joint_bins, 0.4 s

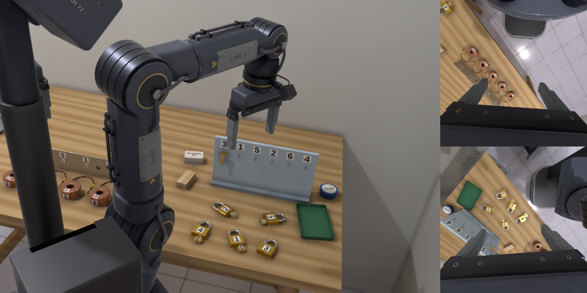R joints 73 -25 -8 95 -6 90 -85, 66 -484 342, 1 1 -100, -6 100 1, 108. L joints -53 32 -3 69 -11 92 50, 367 -85 350, 2 -2 -100, 2 100 -2, 100. Torso joints 481. Camera -566 123 865, 65 -54 -54, -60 -80 7

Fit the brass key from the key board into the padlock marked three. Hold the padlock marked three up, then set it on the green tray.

108 135 108 134 127 124 72 226 112 134 136 150 122 72 137 204 128
